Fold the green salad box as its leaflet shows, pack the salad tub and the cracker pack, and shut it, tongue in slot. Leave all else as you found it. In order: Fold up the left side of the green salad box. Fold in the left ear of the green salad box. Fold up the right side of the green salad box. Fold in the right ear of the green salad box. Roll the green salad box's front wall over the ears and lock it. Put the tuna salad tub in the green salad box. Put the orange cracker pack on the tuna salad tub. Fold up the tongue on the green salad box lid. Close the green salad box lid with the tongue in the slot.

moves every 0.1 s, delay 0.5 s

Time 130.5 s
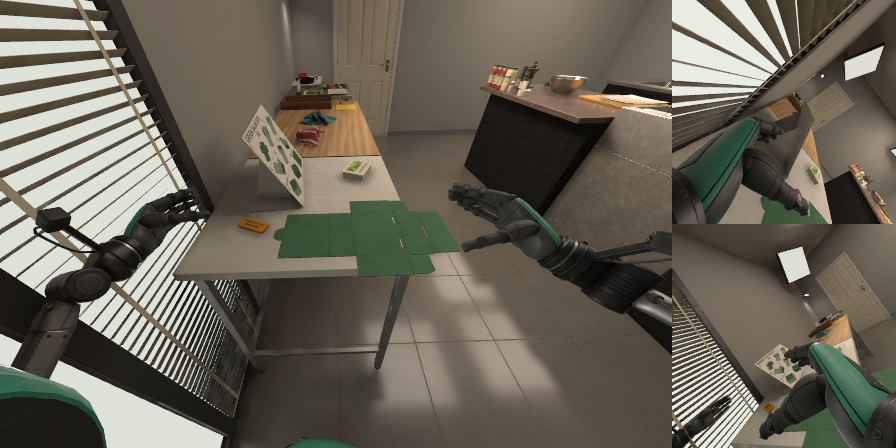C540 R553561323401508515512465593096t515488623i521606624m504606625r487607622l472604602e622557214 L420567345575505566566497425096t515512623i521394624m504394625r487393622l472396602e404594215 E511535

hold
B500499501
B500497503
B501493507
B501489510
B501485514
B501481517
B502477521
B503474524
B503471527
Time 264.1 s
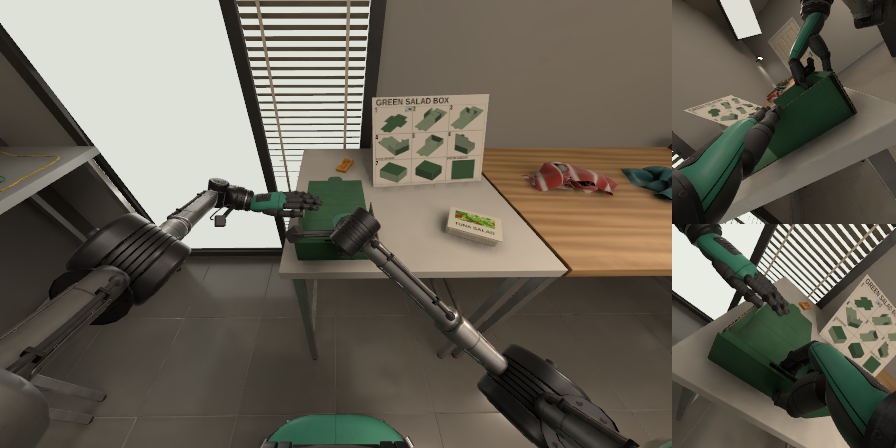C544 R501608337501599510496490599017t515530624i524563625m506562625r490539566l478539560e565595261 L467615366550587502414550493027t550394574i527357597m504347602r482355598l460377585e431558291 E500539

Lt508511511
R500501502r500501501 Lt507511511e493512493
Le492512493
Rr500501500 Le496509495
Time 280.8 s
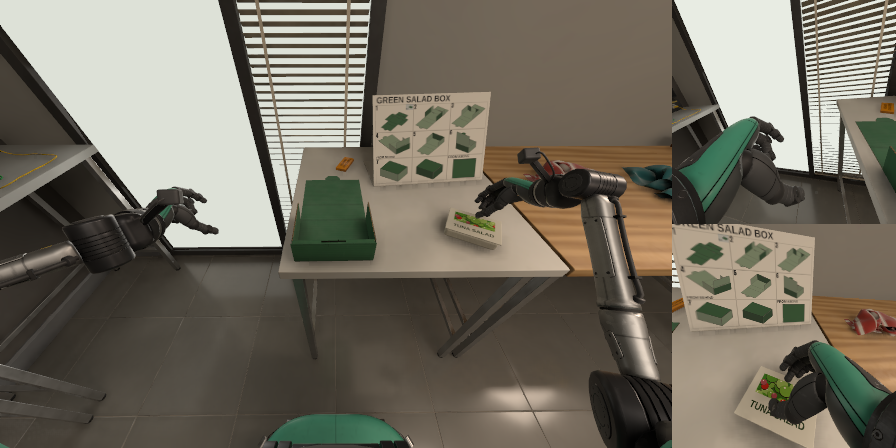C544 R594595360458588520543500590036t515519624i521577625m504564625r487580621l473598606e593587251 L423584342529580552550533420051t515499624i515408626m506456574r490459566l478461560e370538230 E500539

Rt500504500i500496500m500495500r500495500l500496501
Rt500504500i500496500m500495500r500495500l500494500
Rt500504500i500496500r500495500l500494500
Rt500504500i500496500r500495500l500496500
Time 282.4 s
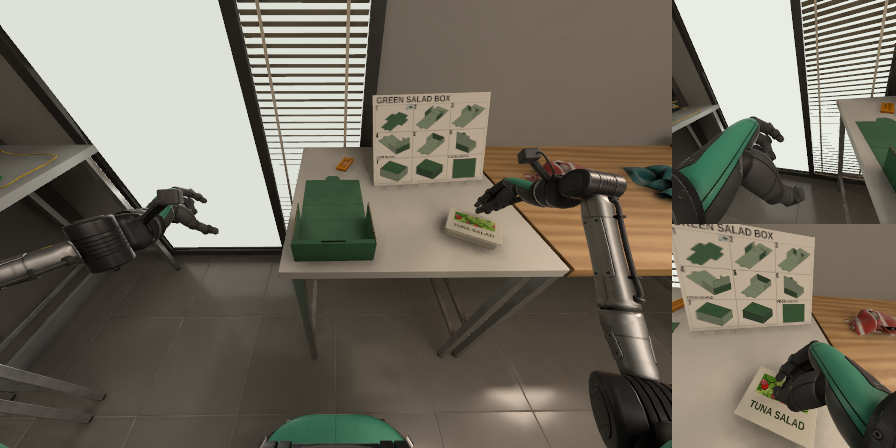C544 R594595360458588520543500590004t515536625i521558625m504553625r488557621l472570609e593587251 L423584342529580552550533420051t515499624i515408626m506456574r490459566l478461560e370538230 E500539

R500511498t500482500i500517500m500522500r500517500l500512497
R500518499t500485500i500513501m500521500r500520499l500512495
R500521500t500483497i500516498m500519499r500519498l499516492
R500520500t500483494i500516494m500517496r500517496l499517491
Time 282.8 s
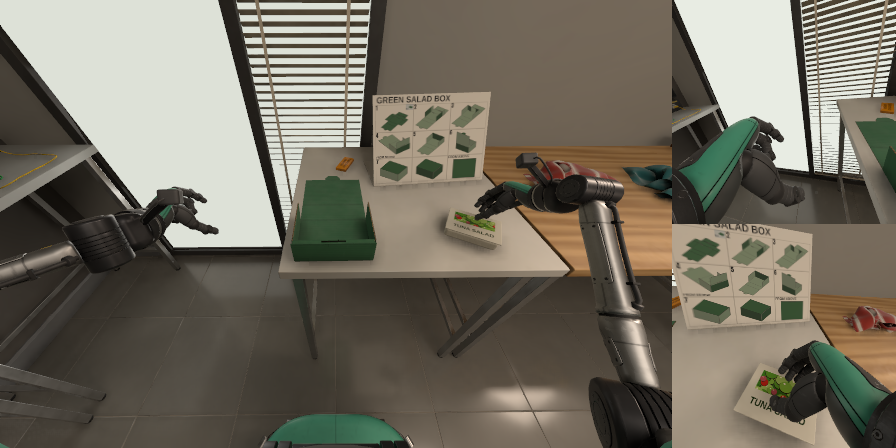C544 R594598358458588521546500589043t515517625i521577625m504573625r487577622l473579610e592589248 L423584342529580552550533420051t515499624i515408626m506456574r490459566l478461560e370538230 E500539

R500519500t500483492i500520490m500515493r500516493l499516489
R500519499t501485491i500514491m500510493r500511493l500510492
R500512500t498491494i500511493m500509494r500508494l500508493
R500506500t499495496i500507494r500505496
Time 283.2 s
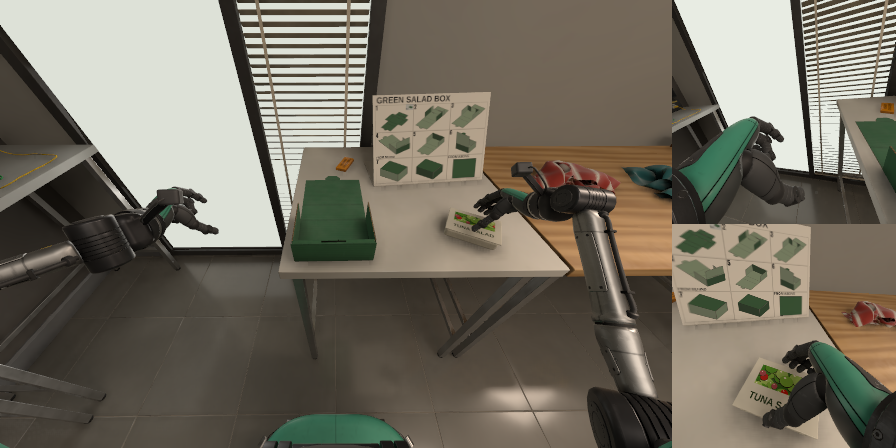C544 R594603357459588522547500588090t515495625i521599626m504600626r487600622l473597606e591591246 L423584342529580552550533420051t515499624i515408626m506456574r490459566l478461560e370538230 E500539

Ri500502498
Ri500500499
Rt501501501i500495503m501498501r500500501l500498502
Rt501505504i500493505m501494504r500496503l500495505
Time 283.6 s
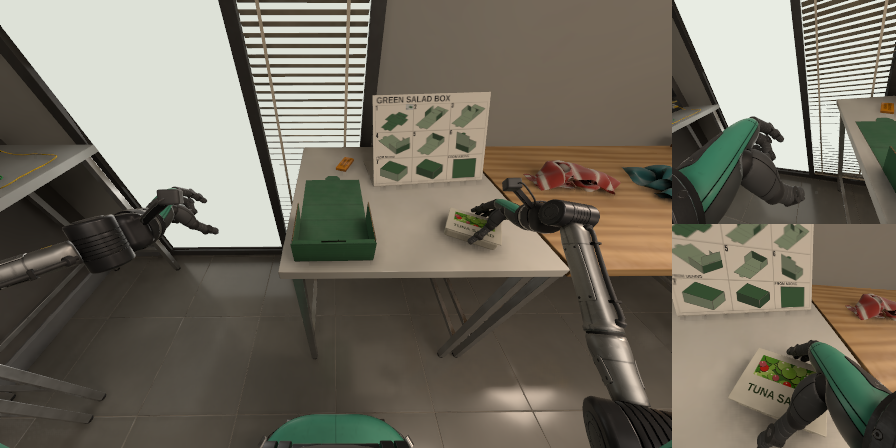C544 R594610357459588522547500588096t516476617i521617619m503616619r487618615l472614595e590592245 L423584342529580551550533420051t515499624i515408626m506456574r490459566l478461560e370538230 E500539

Ri500494504r500495504
Ri500493504m500495503r500494504l500498502
Ri500493503m500494503r500495503l500501499
Rt500502500i500495503m500495503r500494503l500501499
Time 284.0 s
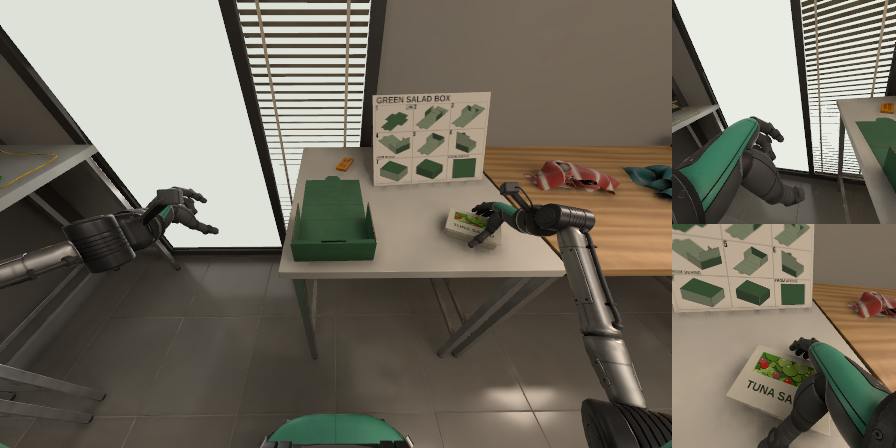C544 R594612357459588522547500588096t514472614i521621615m503622616r487622611l471619591e589592244 L423584342529580552550533420051t515499624i515408626m506456574r490459566l478461560e370538230 E500539

Rt500503501i500496503m500495503r500495503
Rt500504502i500497502m500496503r500496503
Ri500501499m500495502r500496503
Rt500503502m500495502r500495502
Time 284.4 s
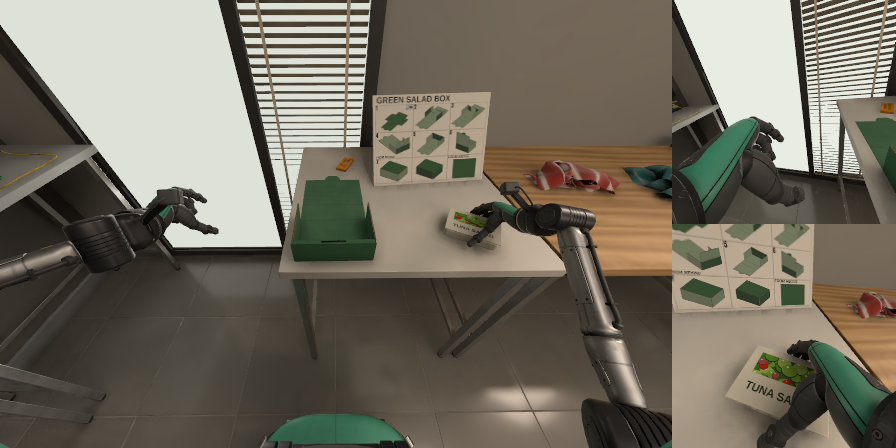C544 R594612357459589522547500588096t515477618i521612621m504614621r487616616l472615594e589592244 L423584342529580552550533420051t515499624i515408626m506456574r490459566l478461560e370538230 E500539

Rt500505503m500495501r500494502
Rt500505503m500496501r500499500
Rt500505503m500495500r500501500
Rt500506502m500496500
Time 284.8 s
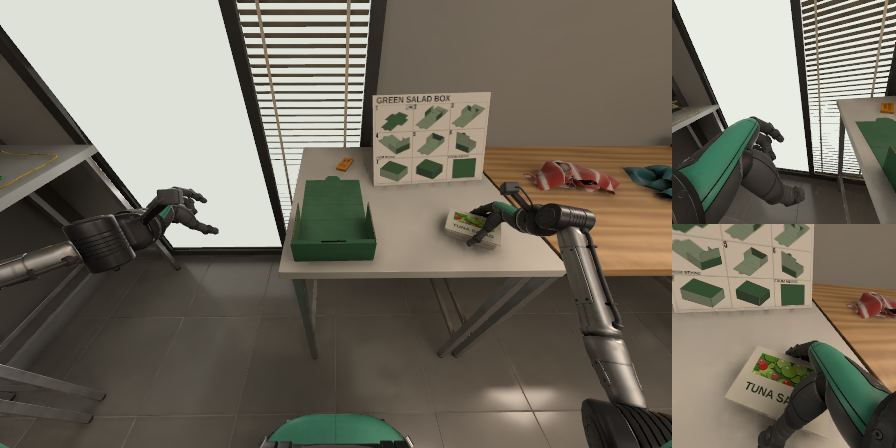C544 R594612358459589522547500588096t515481619i521609622m504608624r487610620l472615594e590592244 L423585342529580552550533420051t515499624i515408626m506456574r490459566l478461560e370538230 E500539

Rt500506502m500501500
Rt500503501i500499501m499500500r500499500l500499500
Rt500511503i500494502m500496500r500498501
Rt500521504i500489503m500491500r500497501l500499501
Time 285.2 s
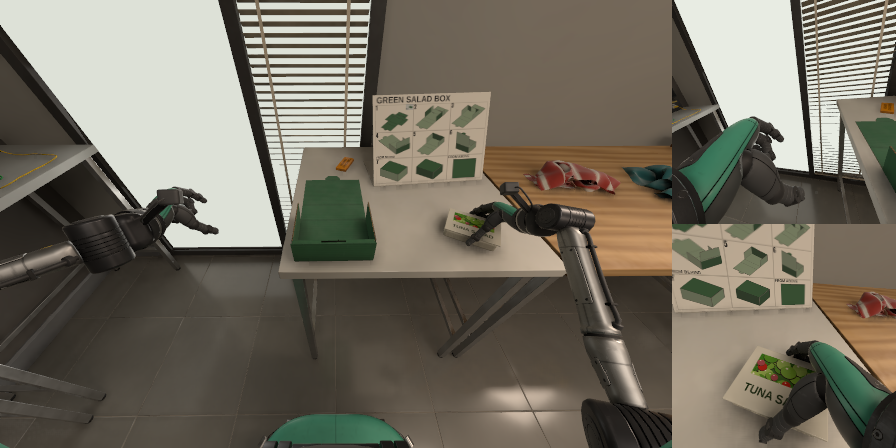C544 R594612357459589522547500588096t515486622i521611621m504603626r488608621l472615594e589592244 L423584342529580551550533420051t515499624i515408626m506456574r490459566l478461560e370538230 E500539

Rt500527504i500488503m500490500r500497501l499491507
Rm500489500r500496501
Rt499525503i500489503m501487500r500495501l499498502
Rt497524503l499495503
hold
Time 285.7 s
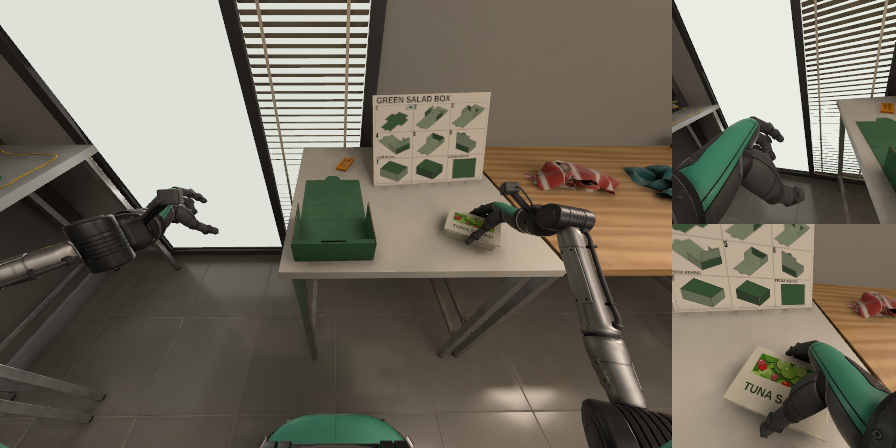C544 R594612357459588522547500588096t515490624i521608623m504602625r488608621l473613595e590592244 L423584342529580552550533420051t515499624i515408626m506456574r490459566l478461560e370538230 E500539

hold
Rt495526503i500490503
hold
hold
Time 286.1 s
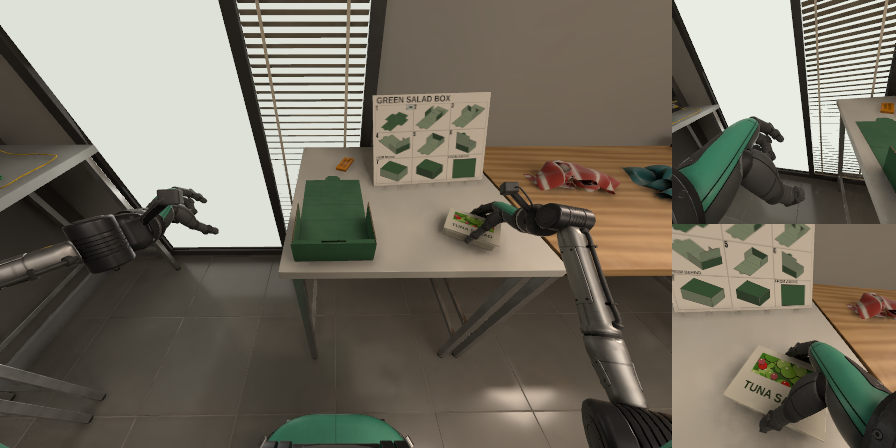C544 R594612358460589522547499588096t517492624i521605623m504601625r487604622l473610598e590592244 L423584342529580552550533420051t515499624i515408626m506456574r490459566l478461560e370538230 E500539

R500499500l499498502
R500497500
R500495500t495527503r501498500l499499501
R500492500t496526503l499500500
R500489500
R500486500t498526503i501489503m501487501r500497501
R500485500
R500486500
